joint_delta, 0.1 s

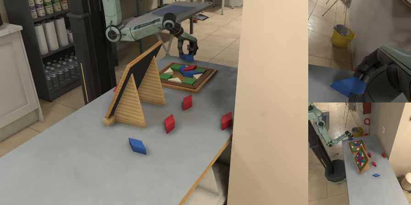R joints -14 -5 116 26 -84 -43, 444 201 51, 0 0 -100, 48 88 0, 36, tips 19 28 148, 31 83 150, 8 83 150, -14 49 75. Torso joints 712. Base. Camera 1323 -1398 755, -51 71 -49, 83 56 -5

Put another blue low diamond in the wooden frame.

R546501543485472543485t501511498i499494498m500495499r500501497 B500500500
